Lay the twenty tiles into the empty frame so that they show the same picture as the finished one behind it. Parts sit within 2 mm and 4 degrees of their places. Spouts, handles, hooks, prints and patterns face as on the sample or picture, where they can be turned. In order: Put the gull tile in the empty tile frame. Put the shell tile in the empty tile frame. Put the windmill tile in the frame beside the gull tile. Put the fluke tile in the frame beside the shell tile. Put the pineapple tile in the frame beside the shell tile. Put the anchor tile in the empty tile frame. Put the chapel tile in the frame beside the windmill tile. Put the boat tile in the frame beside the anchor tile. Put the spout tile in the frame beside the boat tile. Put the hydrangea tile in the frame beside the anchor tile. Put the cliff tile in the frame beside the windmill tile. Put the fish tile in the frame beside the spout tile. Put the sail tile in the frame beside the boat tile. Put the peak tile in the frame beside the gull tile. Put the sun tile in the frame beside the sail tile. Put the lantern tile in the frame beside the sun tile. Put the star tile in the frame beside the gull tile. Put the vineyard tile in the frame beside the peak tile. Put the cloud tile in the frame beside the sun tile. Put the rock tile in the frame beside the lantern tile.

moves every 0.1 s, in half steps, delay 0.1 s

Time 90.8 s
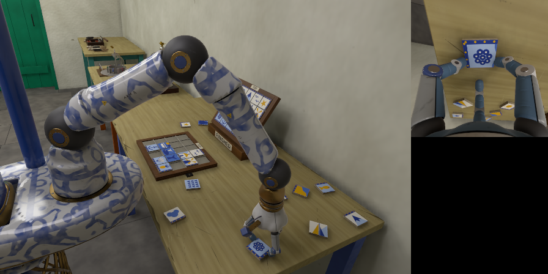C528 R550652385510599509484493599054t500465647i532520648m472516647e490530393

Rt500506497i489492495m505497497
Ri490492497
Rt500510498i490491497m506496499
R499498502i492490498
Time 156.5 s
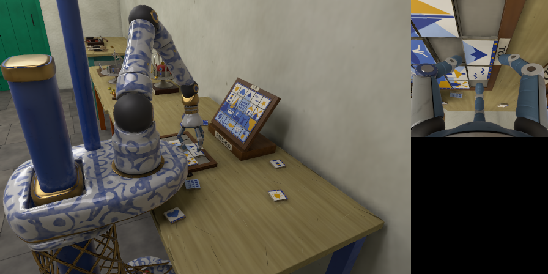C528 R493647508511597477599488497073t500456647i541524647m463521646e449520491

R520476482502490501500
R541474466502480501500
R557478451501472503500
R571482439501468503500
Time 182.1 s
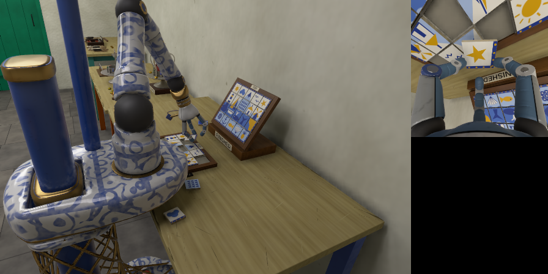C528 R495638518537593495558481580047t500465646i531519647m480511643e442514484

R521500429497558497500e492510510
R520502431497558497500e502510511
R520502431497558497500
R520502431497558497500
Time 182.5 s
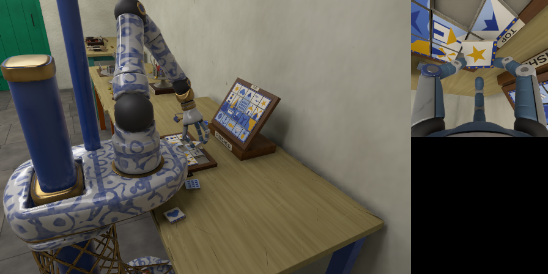C528 R500638500533592477588480544047t500465646i531519647m480511643e440515485

R519504434497554497500
R519506441496548499500
R514506452496538499500
R512506464498530499500
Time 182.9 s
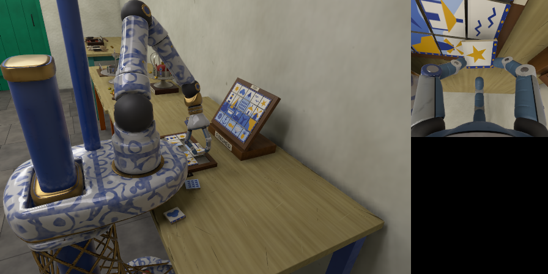C528 R504639487523591464597479509047t500465646i531519647m480511643e444517488

R506506479498518499500
R504506489498510499500
hold
R500502500
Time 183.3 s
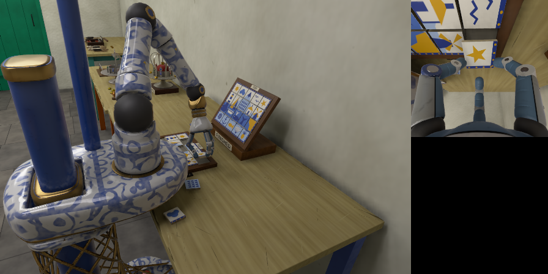C528 R505640482519590460598478497047t500465646i531519647m480511643e447519490

hold
hold
hold
R500506504506500500500
R502514507511500500500
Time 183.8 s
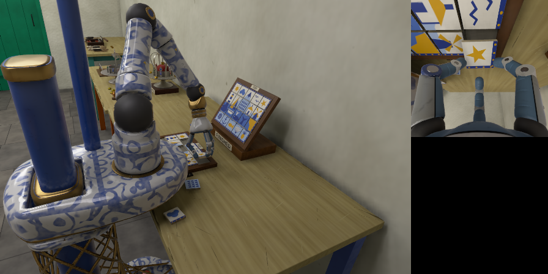C528 R505641482519590460598478497047t500465646i531519647m480511643e447519490

R502518507i492487496
R499516504t500507498i493492497
R499510502t500502499i498497499
R500508500t500499500i500501500
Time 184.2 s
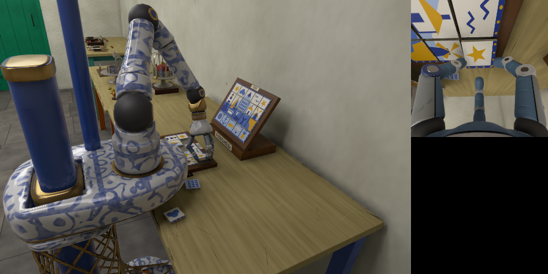C528 R505644484519592465598478496047t500465646i532519647m480511643e449520491

Rt500499500i501501500m499501500
R499502502t500498500i501501500m498501500
Rt500497500i502500500m497502500
R500498500t500494500i505502500m492504501
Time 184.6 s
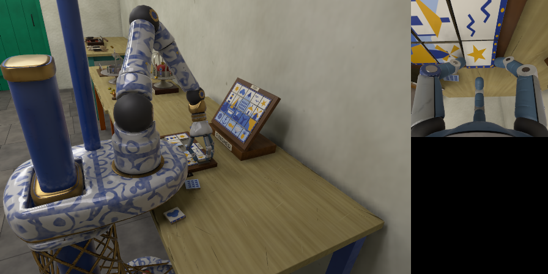C528 R505645484519592465598478496050t500463646i533521647m480512643e450521491

Rt500490501i506502500m486508503
R500496500t500491501i504501500m487508503
Rm490506502
Rt500496500
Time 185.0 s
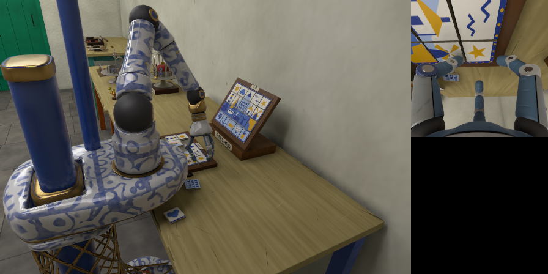C528 R505645484519592465598479496068t500456647i538522647m467518646e450520491

hold
hold
R504488489t500499500m499501500
R512474475
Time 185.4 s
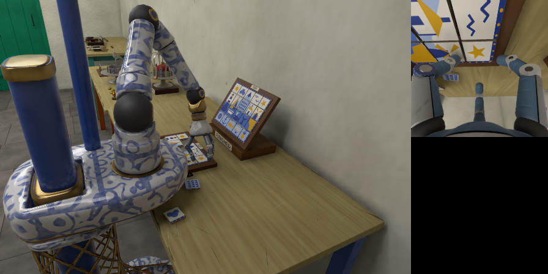C528 R505644484519592465598479496073t500452647i538522647m463521646e450520491

R521470457t500503500
R529476441t500504500
R533482431
R531486431
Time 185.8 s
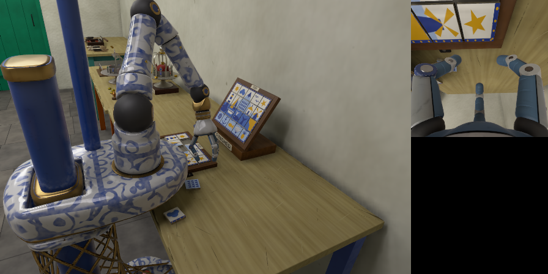C528 R510639474519592465598479496072t500455647i538522647m462522646e452515486

R527490442
R521494457
R513496473
R506498485
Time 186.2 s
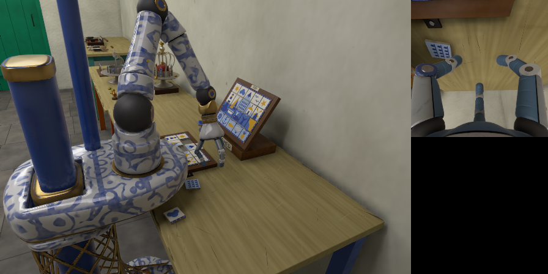C528 R515637463519592465598479496072t500456647i538522647m462522646e459512482

R502500494
R503500499
hold
hold
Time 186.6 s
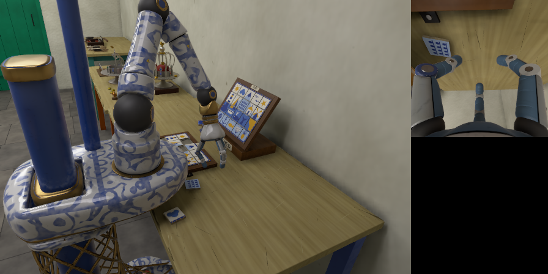C528 R516637461519592465598478496072t500456647i538522647m462522646e459512482

hold
B499503503
B498509509
B496516515
B494523521
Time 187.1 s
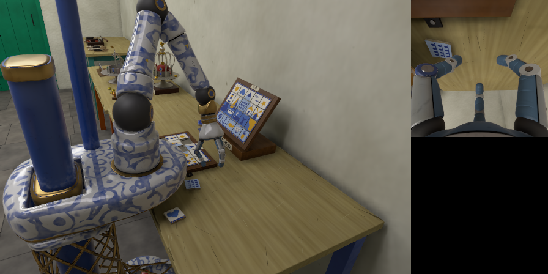C528 R514637464519592465598478497072t500456647i538522647m462522646e458512483

B493528526
B492533530
B490537534
B489540537
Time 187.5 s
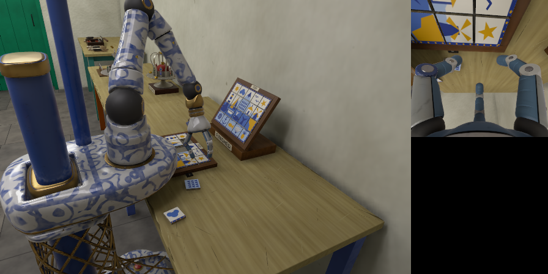C528 R502637480522592467598478505072t500456647i538522647m462522646e446512494

B489542539
B489542539
B489542539
B489540537
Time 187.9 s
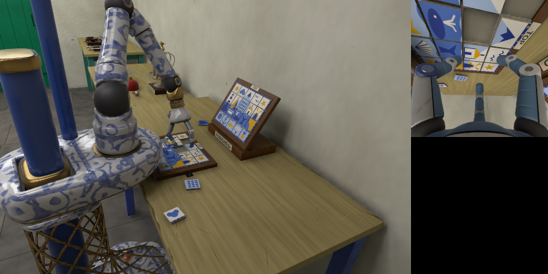C528 R485637499525592469596478515072t500456647i538522647m462522646e425512507

B489538535
B490535532
B492531529
B494525524
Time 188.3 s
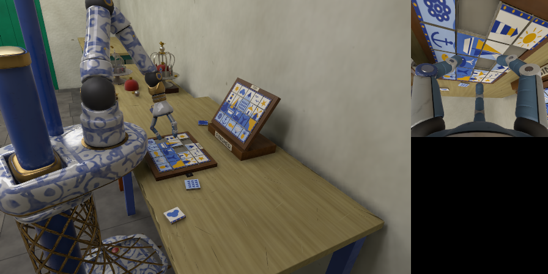C528 R465637515529592472594478525072t500456647i538522647m462522646e405512518

B496519517
B497513511
B498506505
hold
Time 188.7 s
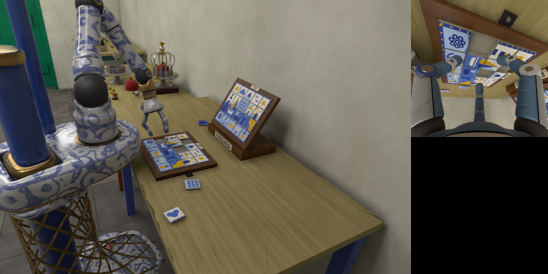C528 R454637524530592473593478530072t500456647i538522647m462522646e394512523

hold
hold
hold
hold
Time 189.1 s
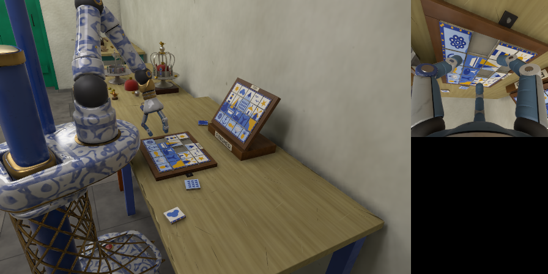C528 R454637524530592474593478530072t500456647i538522647m462522646e394512523

R515498492501496501500
R533498484501490501500
R554496473502484504500
R567496466503478505500
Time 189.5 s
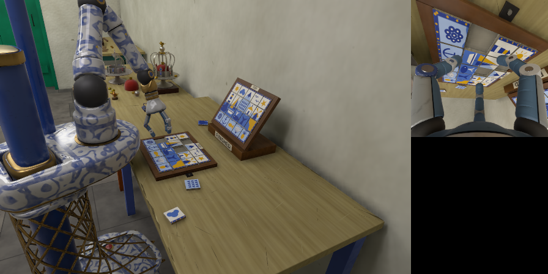C528 R459637522530592476591479535072t500456647i538522647m462522646e397511523

R578496457505474507500
R585496450505470507500
R584496441505468507500
R581496436505468507500
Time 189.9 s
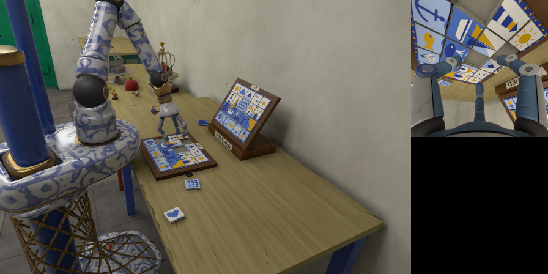C528 R475636513529594484584482552072t500456647i538522647m462522646e415506517

R574498429503468508500
R568500421503468508500
R556504413503468508500
R547506405502468510500
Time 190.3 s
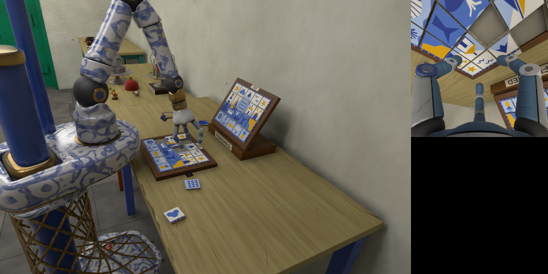C528 R490636498526596494570486570072t500456647i538522647m462522646e436503500

R537508402500468508500
R528508399500468508500
R517512397500470508500
R512514396500472508500
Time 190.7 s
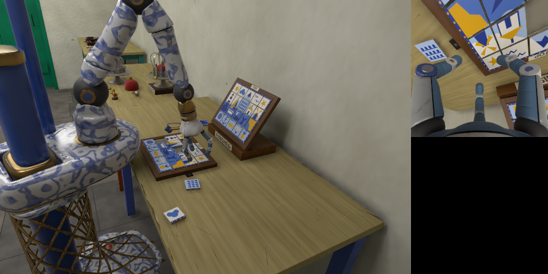C528 R497638480521598499554489583072t500456647i538522647m462522646e449503476

R509514403500474508500
R505514416499476507500
R503514433499482504500
R503514449499488501500
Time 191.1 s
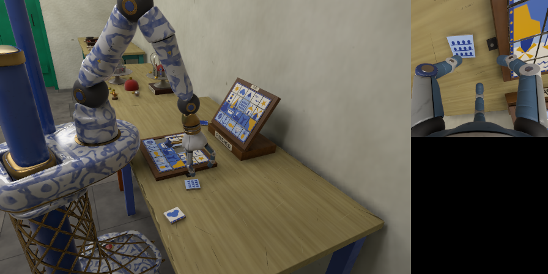C528 R499641458515599503535492593072t500456647i538522647m462522646e452507453

R503512470499492501500
R502508486
R501504496
hold
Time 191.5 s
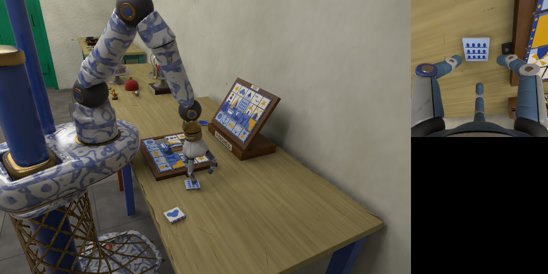C528 R500643453514599503531493595072t500456647i538522647m462522646e453509447

hold
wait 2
R504508498
R510518495
R512526495
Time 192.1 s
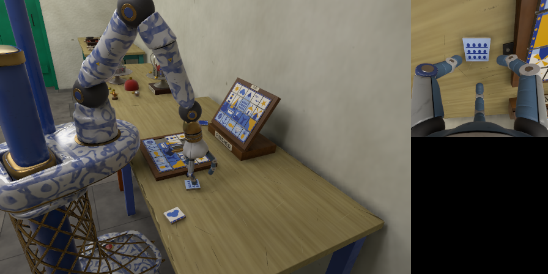C528 R500645452514599503531493595072t500456647i538522647m462522646e454510447

R512530495500502500500
R507528495
R504522498t500503500i497499500m502499500
R501514499t500509500i493496500m507496500
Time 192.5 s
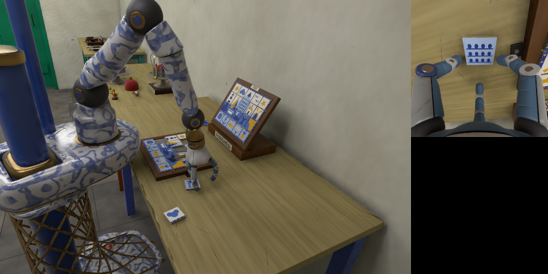C528 R502651451514599503532493595072t500456647i538522647m462522646e460514446

R500506500t500512500i489494500m510494500
R500502500t500512500i489494500m510494500
Rt500502499i497498499m501499499
R501502501t500504498i494495498m503498499
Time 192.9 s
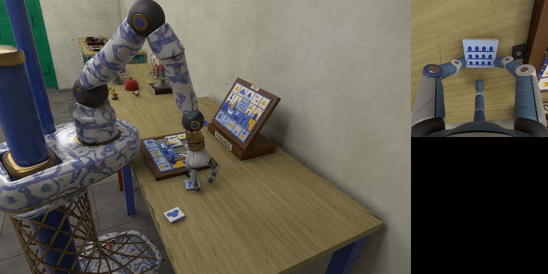C528 R502652451514599503532493595054t500465648i532520647m472516646e461515446

Rt500507497i490491496m506497498
Rm507496498
Rt500511498i489490497m507496498
R500498500
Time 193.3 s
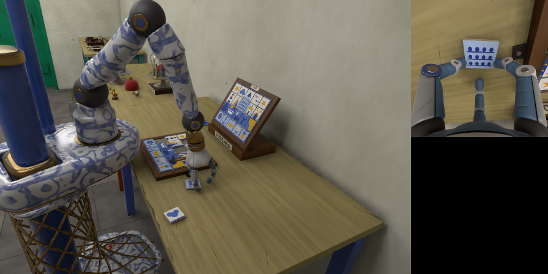C528 R502652451514599503532493595049t500465646i530520646m477514644e461515447

R496486504500508500500
R494472510500516500500i491488496
R488466519500528497500
R485468526500540497500
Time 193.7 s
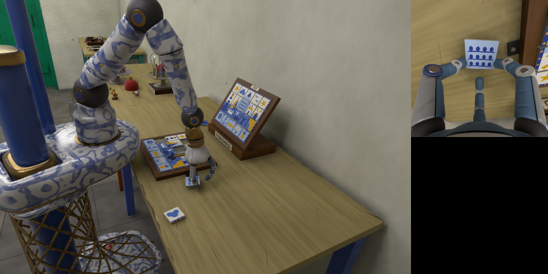C528 R502648453514599502539493592046t500466647i530521647m480512644e459513449

R482472535500550497500
R480478538500556497500i492486496
R478482540498558496500
R480484538498558496500
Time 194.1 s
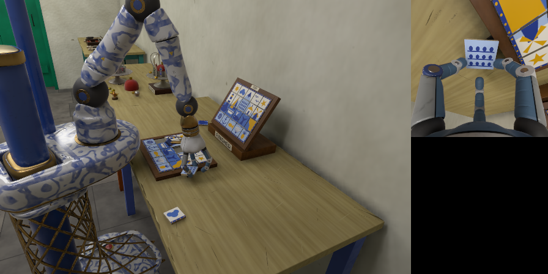C528 R498643460517598496570491571046t500465647i530520646m480512644e455507462

R480486538497558497500
R480488538497558497500
R478490540497558497500
R478490540497558497500
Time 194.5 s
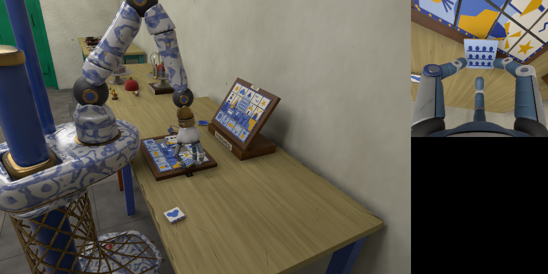C528 R494641467516598488591490541047t500465647i530520646m480512644e451505481

R478492540496558499500
R481494539494558498500
R481494539494558498500
R481494539496558499500
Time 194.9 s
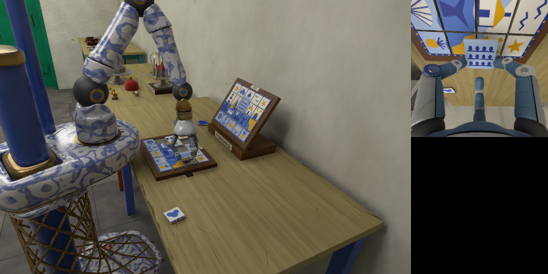C528 R488639476510597479599488494047t500465647i530520646m480512644e445506497

R481496539496558499500
R481498539496558499500t500510497i492486497
R481498539496556499500
R480498538497556500500
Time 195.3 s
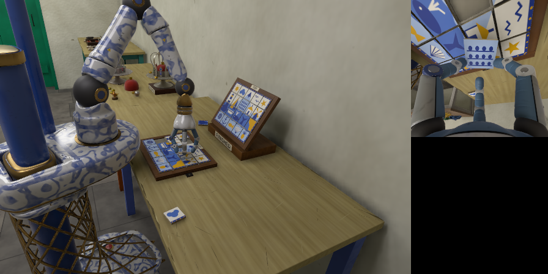C528 R485638483502596474590487458047t500465647i531520647m480512644e440510509

R481498537496558502500
R481498537496558502500
R481500537496558502500
R480500538497558503500
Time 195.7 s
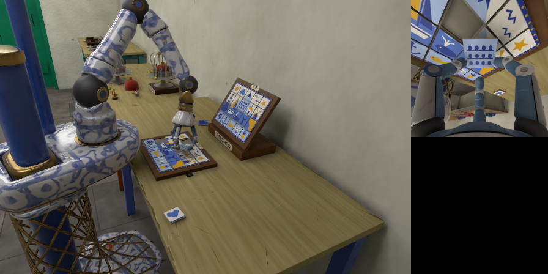C528 R479638492488595472561485422047t500465647i532519647m480512644e437514518

R481502537497558503500
R481504537497556503500
R484504534497554503500
R485506529499548501500
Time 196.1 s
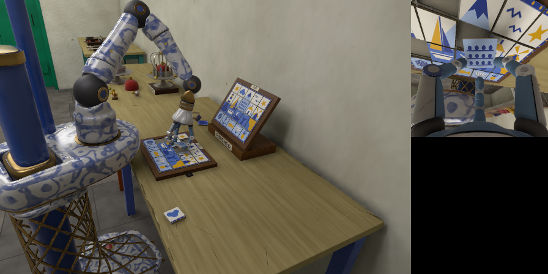C528 R475639500476594477524483404047t500465647i532519647m480512644e437518523

R487506523499538501500
R490508518500528503500
R494508510501518501500
R499506504500510500500i489487495
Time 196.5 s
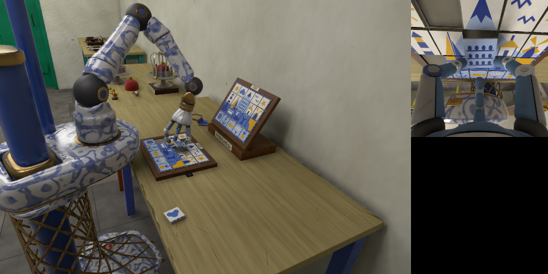C528 R472640505469594484499482402047t500465647i532519647m480512644e438521525

hold
hold
hold
hold
hold
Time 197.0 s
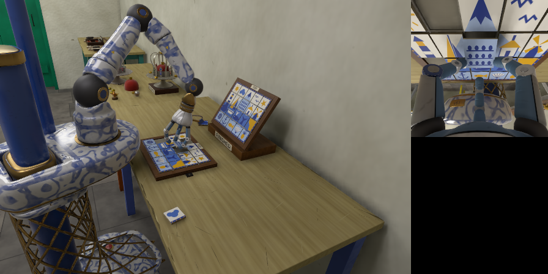C528 R472641505469594484496482402047t500465647i532519647m480512644e439521525

R499508499504500490500
R498516496507500483500
R498516496506500487500
R500514497502500494500t500508498i492491497
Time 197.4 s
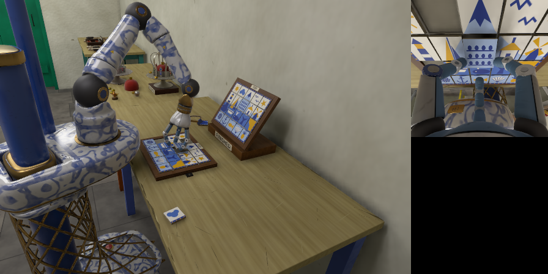C528 R472643505476596487495486401047t500465647i532519647m480512644e438520524

R501512501t500503499i497497499
R500508500t500499500i501500500
R500504500t500498500i501500500m499501500
Rt500498500i502500500m498501500
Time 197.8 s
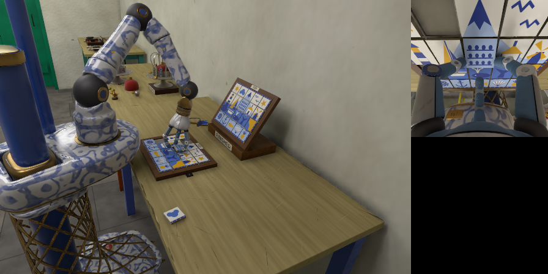C528 R472646505477597488495486401049t500464647i533520647m480512644e439520524

Rt500498500i502501500m497502500
R501498501t500494500i505502500m492504501
Rt500490500i507503500m486508503
R500496500t500493500i504502500m487507503
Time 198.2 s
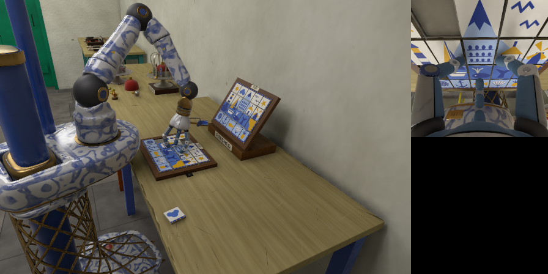C528 R472646505477597488495486401058t500460647i536521647m475515644e439520524

Rt500498500i501500500m490506502
hold
hold
R501488487
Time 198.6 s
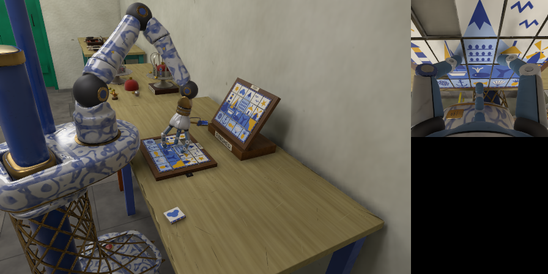C528 R472645505477597488495486401072t500455647i539522647m463521647e438520524

R504476471500498500500
R505474446501496499500
R508478424503496497500
R512482406501496496500
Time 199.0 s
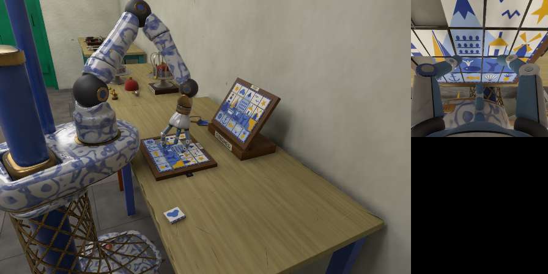C528 R473641497478597488497487401072t500456647i539522647m463522647e439517520

R511486395500496497500
R509492390500494497500
R509496390503494497500
R509496390503494497500
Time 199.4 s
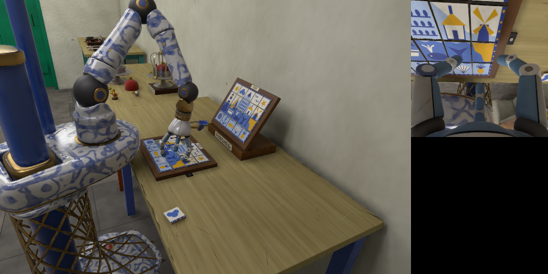C528 R475639475481598489500489401072t500456647i539522647m463522647e445513510

R508498389500494497500
R506500391500494497500
R506502391501494496500e542506438
R505504389501494496500e540508434
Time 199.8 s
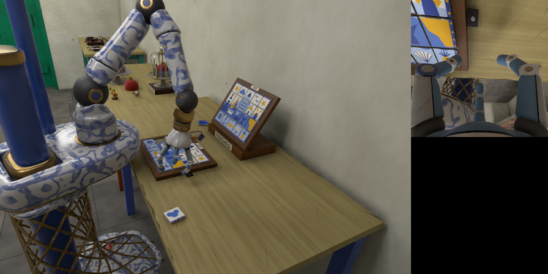C528 R477638455483598490503490401072t500456647i539522647m463522647e454512496

R502504389500494497500
R502506389500494497500
R501508391501494496500
R498510400501496496500
